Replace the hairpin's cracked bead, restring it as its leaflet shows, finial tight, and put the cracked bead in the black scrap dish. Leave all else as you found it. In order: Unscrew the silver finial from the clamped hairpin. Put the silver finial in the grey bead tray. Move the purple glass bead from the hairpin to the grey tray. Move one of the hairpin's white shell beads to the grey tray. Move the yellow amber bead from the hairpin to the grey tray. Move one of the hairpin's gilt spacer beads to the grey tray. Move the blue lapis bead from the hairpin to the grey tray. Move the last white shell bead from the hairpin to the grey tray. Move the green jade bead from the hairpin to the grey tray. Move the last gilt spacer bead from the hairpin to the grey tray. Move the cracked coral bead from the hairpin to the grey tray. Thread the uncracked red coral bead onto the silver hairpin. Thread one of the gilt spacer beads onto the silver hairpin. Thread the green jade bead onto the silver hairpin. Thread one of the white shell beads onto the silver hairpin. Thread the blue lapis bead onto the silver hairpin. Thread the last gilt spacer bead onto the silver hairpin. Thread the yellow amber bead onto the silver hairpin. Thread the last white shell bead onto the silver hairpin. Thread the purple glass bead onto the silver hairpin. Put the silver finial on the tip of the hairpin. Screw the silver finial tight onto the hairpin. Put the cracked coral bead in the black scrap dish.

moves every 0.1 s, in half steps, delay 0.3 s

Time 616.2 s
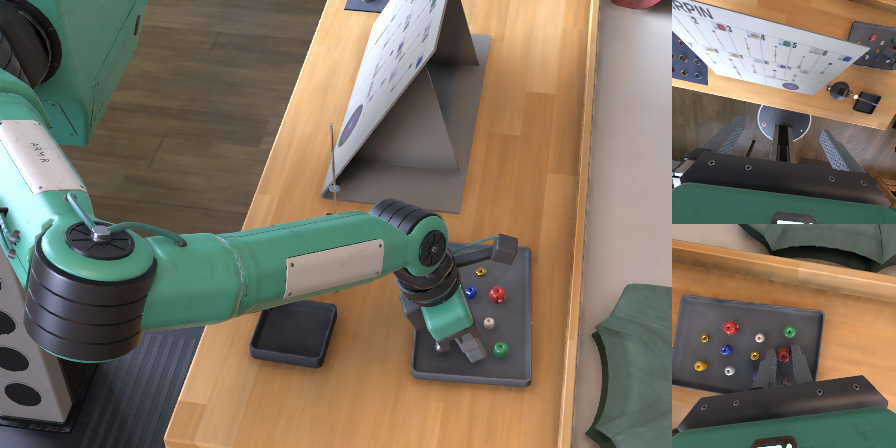C544 R533761467538592508519500402018e443673412 L494674567500600500485500401110e497639657

R498498501500500500495
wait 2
R498492501
R498482501
R497472503
R495464504
R489446509
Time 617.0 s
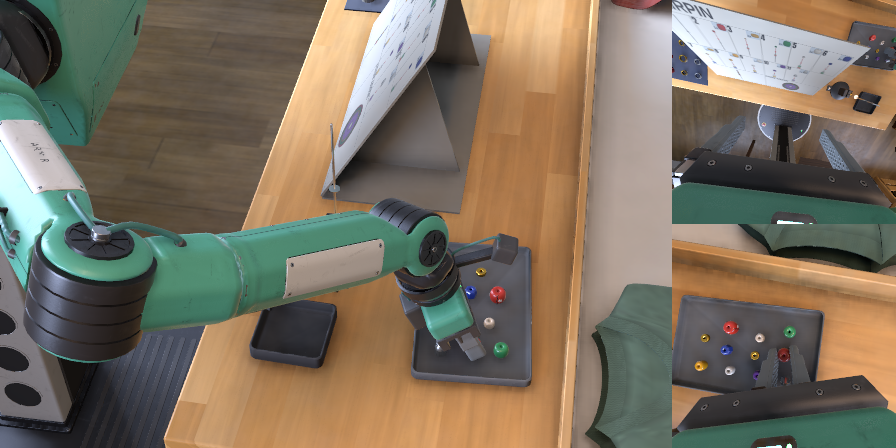C544 R533760467538592508519500402018e442672412 L494674567500600500485500401110e497639657

R482430516
R464422528e480468496
R450422540e478464495
R443422544
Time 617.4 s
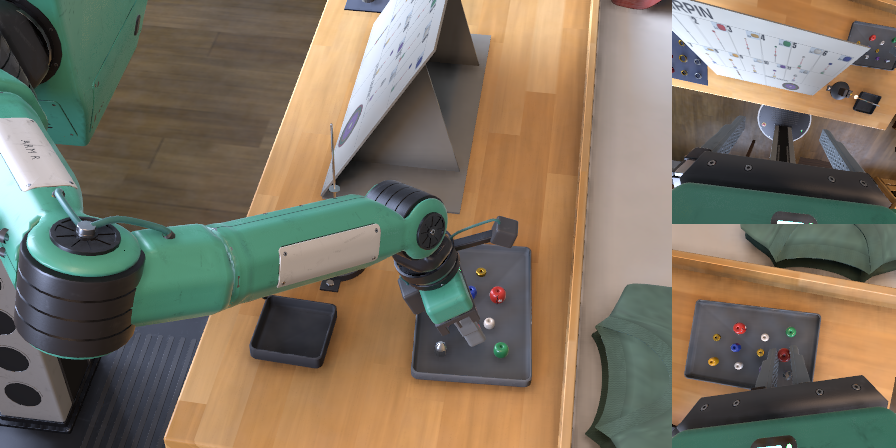C544 R532751468539592508519500402018e439669411 L494674567500600500485500401110e497639657

R443422544
R444422545
R444422545
R444422545e484462503
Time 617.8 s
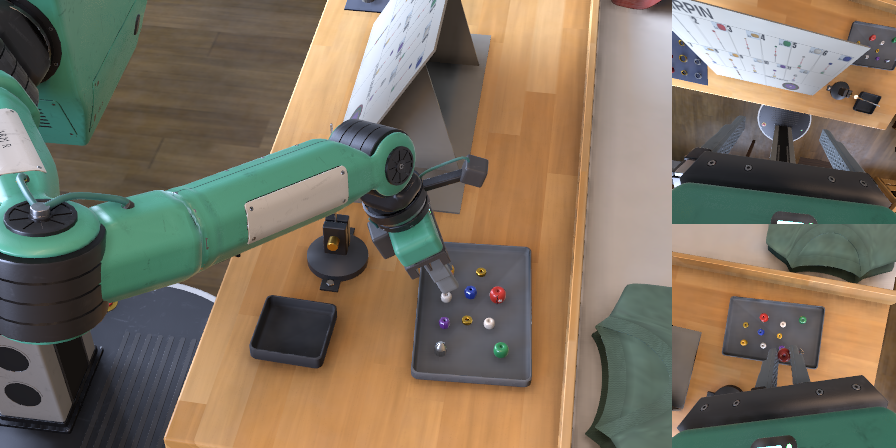C544 R522734476539592508519500402018e433662409 L494674567500600500485500401110e497639658

R444420545
R444420545
R444422545
R442426549
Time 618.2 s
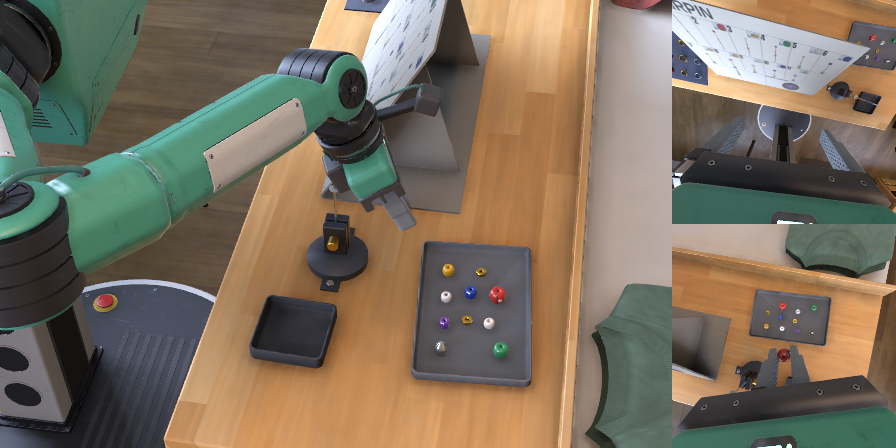C544 R510718485539592508519500402018e429655410 L494674567500600500485500401110e497639657

R440432553
R444454561e512454524
R452480564e522456529
R469502550
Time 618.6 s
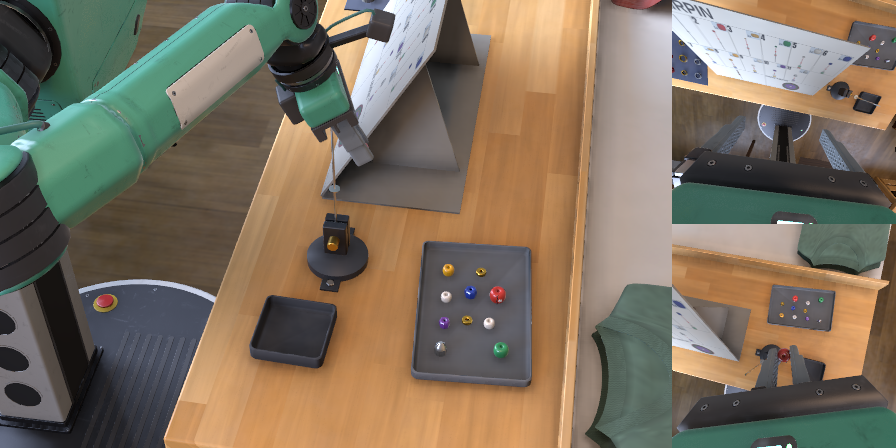C544 R498702494539592507519500402018e427648412 L494674567500600500485500401110e497639657

R484512527
R492510509
hold
hold
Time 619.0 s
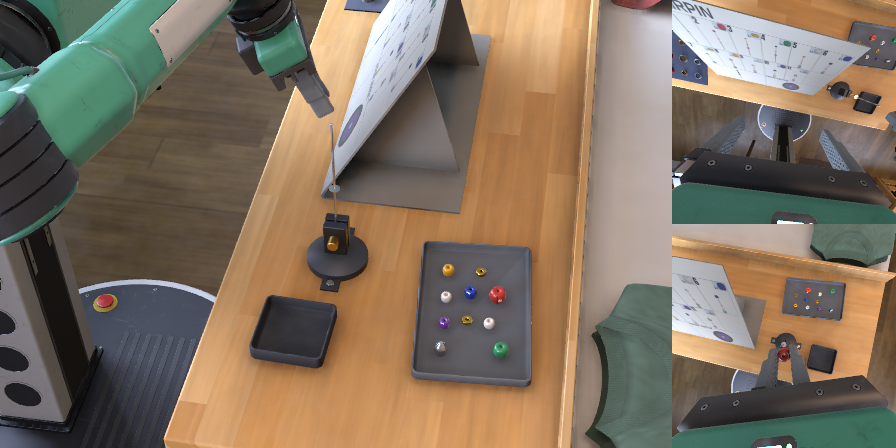C544 R490699505538592507519499402018e431641416 L494674568500600500485500401110e497639657

hold
R511504504
R521510506
R517518504
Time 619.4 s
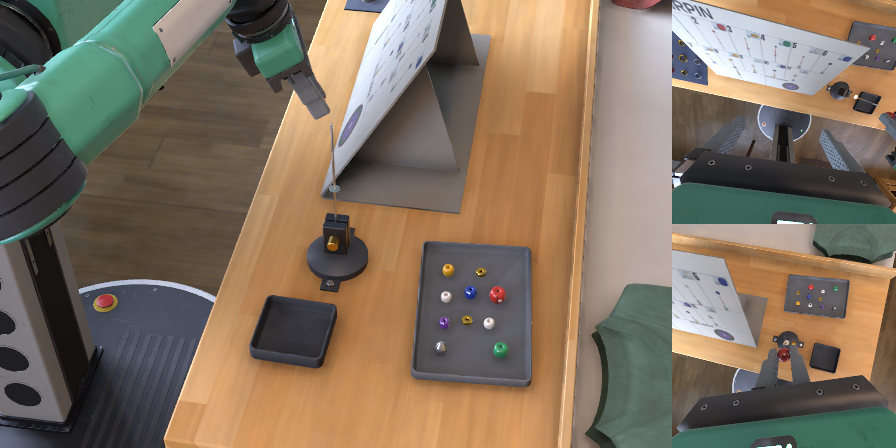C544 R489700506538592507519500402018e431641416 L494674567500600500485500401110e497639657

R508520503
R501518502
R498516501
R497520500
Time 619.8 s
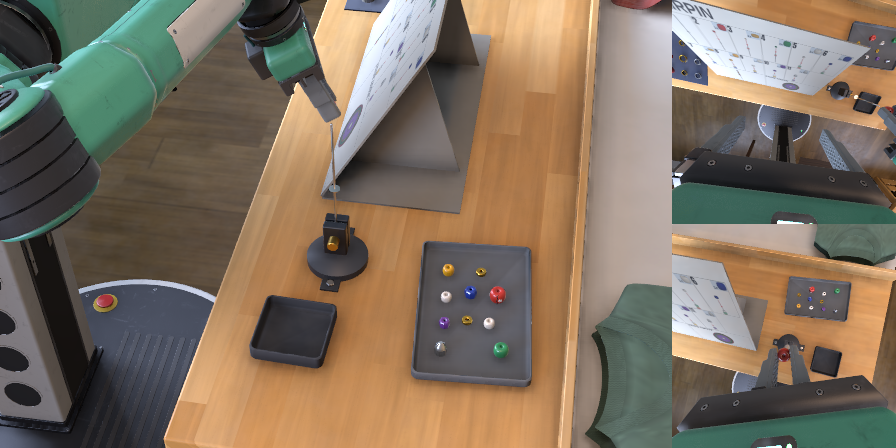C544 R493703506538592507519500402018e435643417 L494674567500600500485500401110e497639657

R498528501
R498542501e514512501
R498552501e517514501
R498556501e518520500
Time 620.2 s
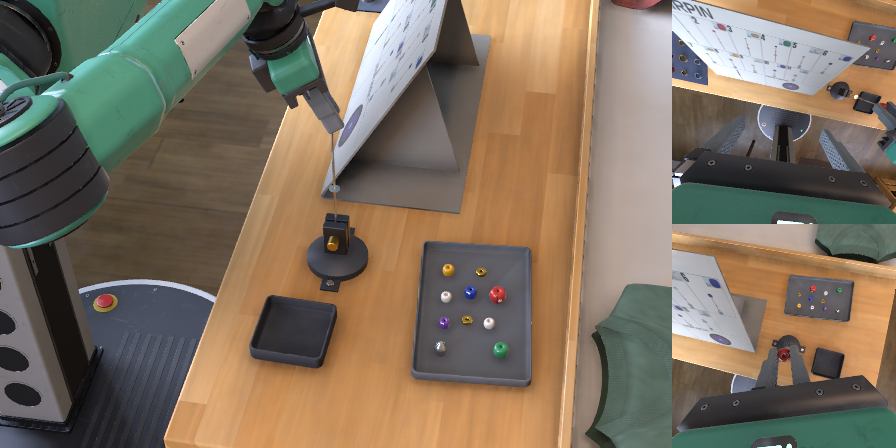C544 R493707506538592507519500402018e436645417 L494674567500600500485500401110e497639657

R498556501e521524500
R498556501e521526500
R498554501e520526499
R497544500e517522501
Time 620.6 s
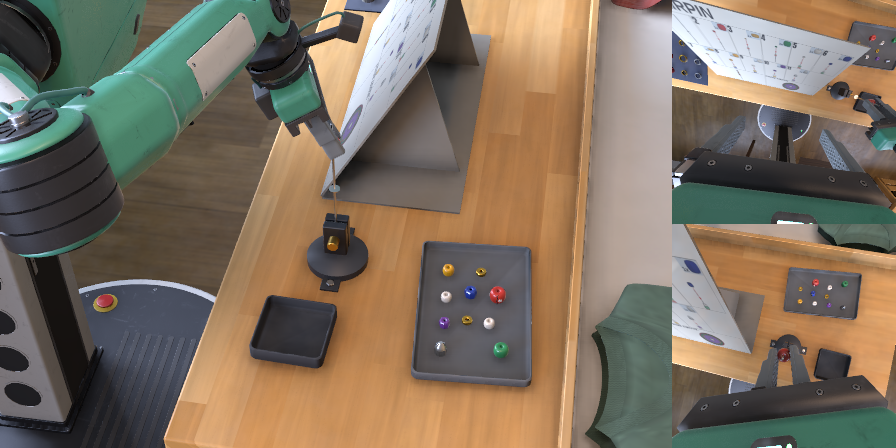C544 R493719506538592507519500402018e440649417 L494674567500600500485500401110e497639657

R497530500500500500515
R498514501
hold
hold
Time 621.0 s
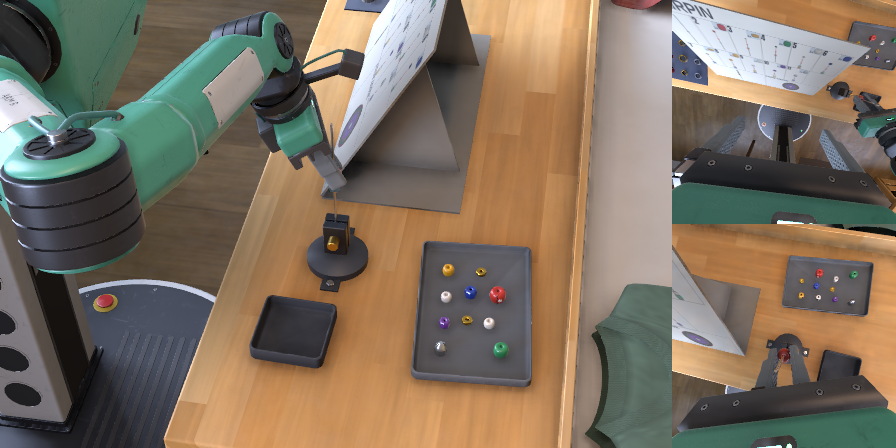C544 R493729506538592508519500402018e443653417 L494674567500600500485500401110e497639657

hold
hold
R498482501
R498462501
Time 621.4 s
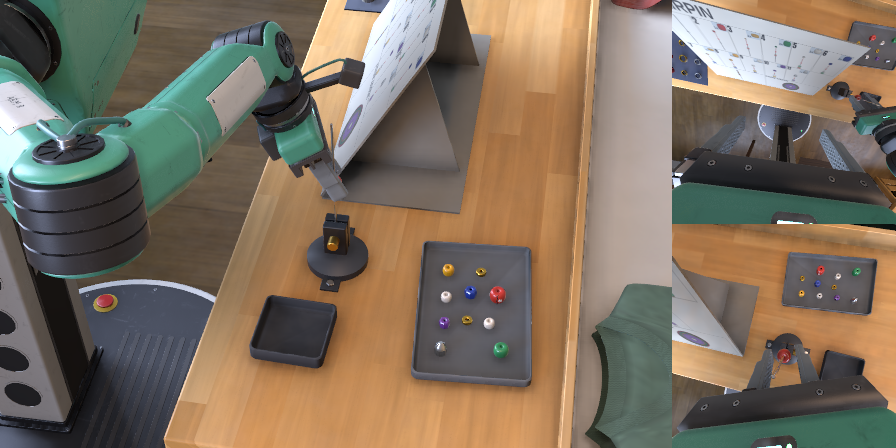C544 R493730506538592508519500402033e444653417 L494674567500600500485500401110e497639658

R498442501
R496432501e477470501
R496426501e476466502
R498424501e479470503
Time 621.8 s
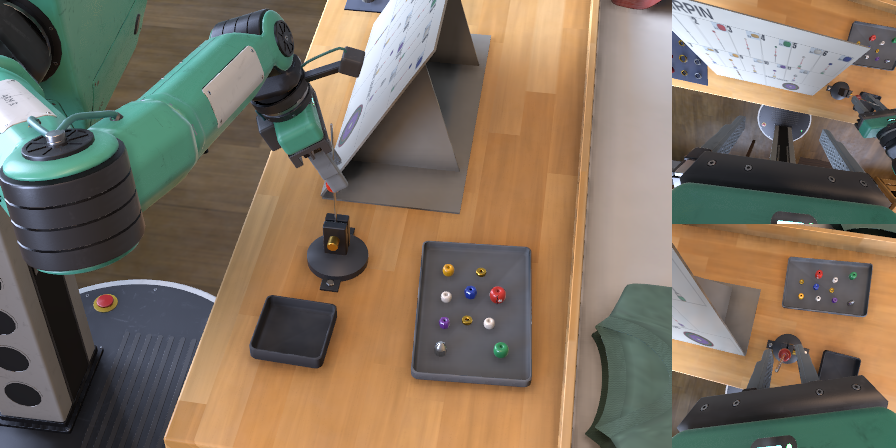C544 R493724506538592508519500402033e441651417 L494674567500600500485500401110e497639658

R500424503e481472503
R501430502500500500497e484476503
R513452500500500503500
R527482498498500507500
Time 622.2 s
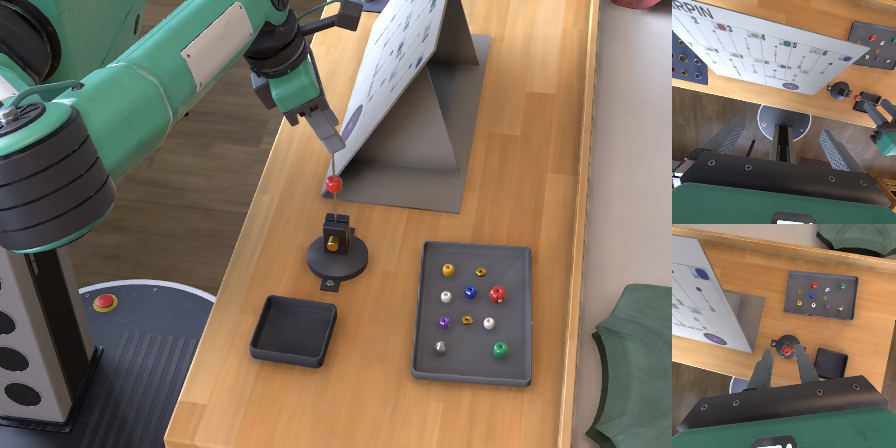C544 R493708506538592507519500402033e436644417 L494674567500600500485500401110e497639657

R547522494498500513500
R562554492497500515500
R570572490496500517500e560524525
R572576489496502517500e563524530
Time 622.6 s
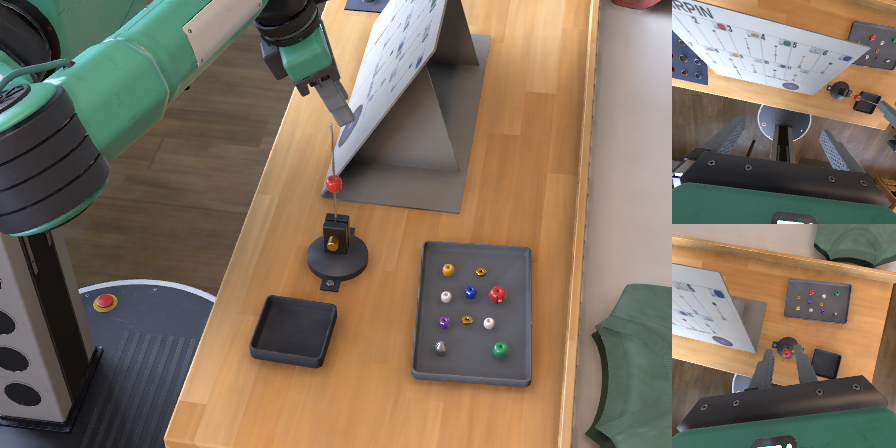C544 R499704505533594507519500402030e438642419 L494674567500600500485500401110e497639657

R569578488496502517500e564530532
R569578488496500517500e564536532
R569578486496500517500e564540535
R569578486496500517500e562542539
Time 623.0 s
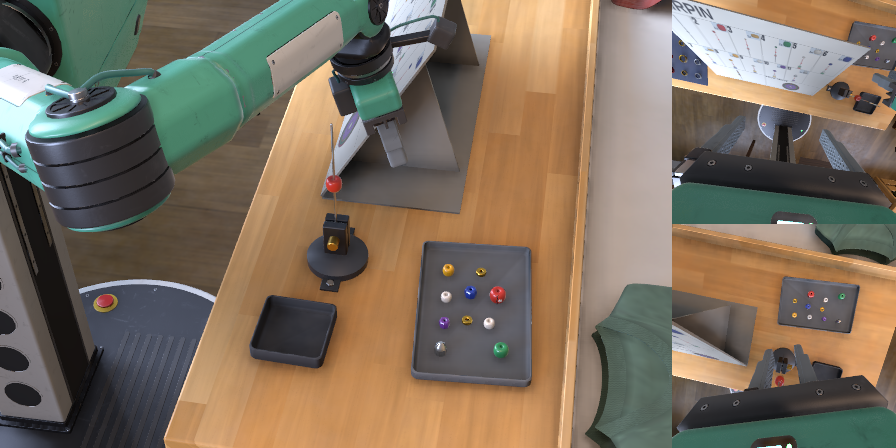C544 R514720503520598504519500402030e451648425 L494674567500600500485500401110e497639657

R568580487497500518500e563546543
R563580488496500517500
R549578490496500511500
R533574493498500507500
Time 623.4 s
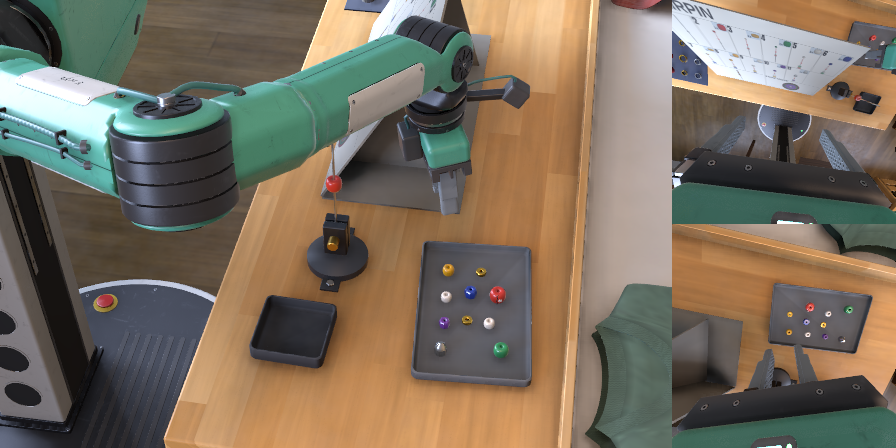C544 R530737500506600501519500402030e465657433 L494674567500600500485500401110e497639657

R515556495
R504538499
R500518500
hold
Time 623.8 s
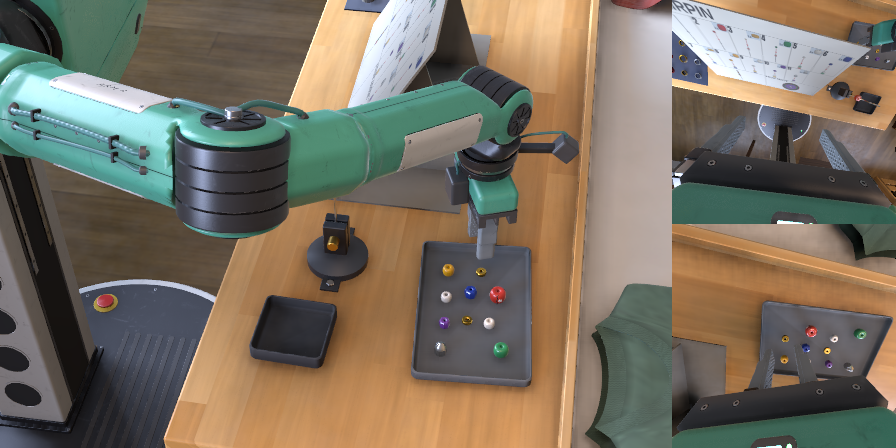C544 R538753498499600500519500402030e472666439 L494674567500600500485500401110e497639658

hold
hold
R497508500
R497518500
R499524498
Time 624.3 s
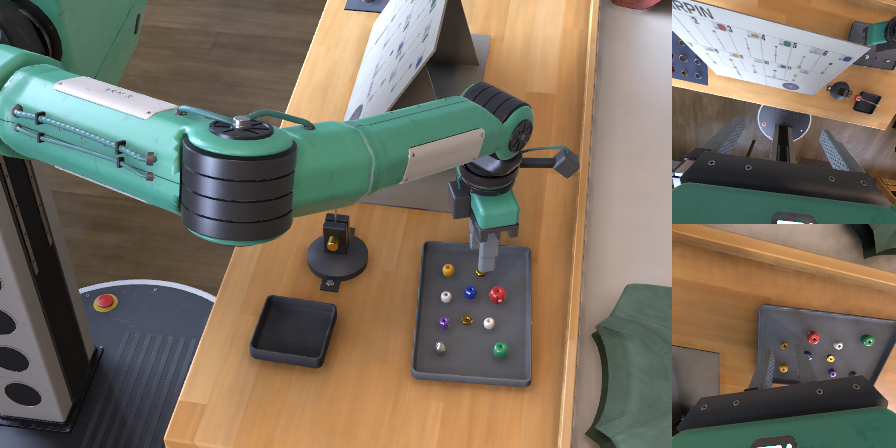C544 R538755498500600500519500402030e473667439 L494674567500600500485500401110e497639658

R500524500
R497520500
R497514500
hold
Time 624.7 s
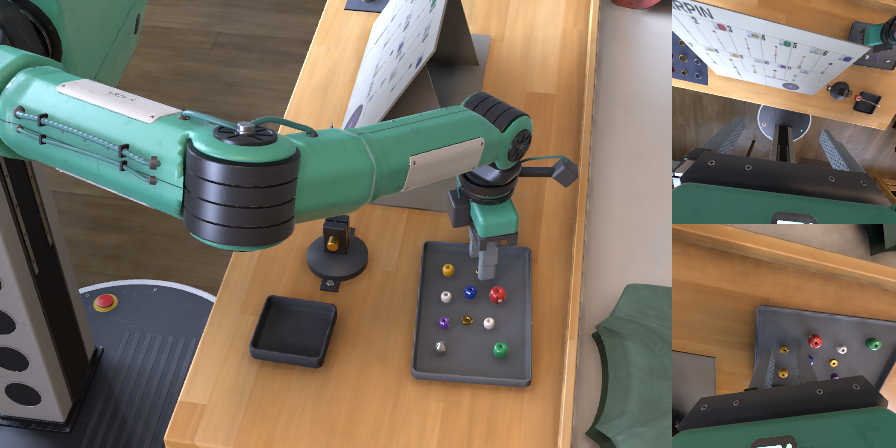C544 R538760498500600500519500402030e474670440 L494674567500600500485500401110e497639658

R498500501
R498498501500500500479
hold
hold
